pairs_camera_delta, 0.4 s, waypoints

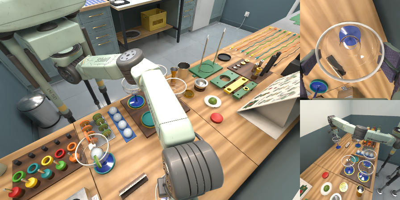R 69 264 389, 4 67 74, 8 74 -67, 109. Base. Camera 605, -5 -67 -74

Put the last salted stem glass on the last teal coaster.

position x=-9 y=-47 z=-6 rotation rx=+0.1 ry=+0.9 rz=+1.0 grip=-6 | base forward=+0 left=+0 turn_left=+0.0
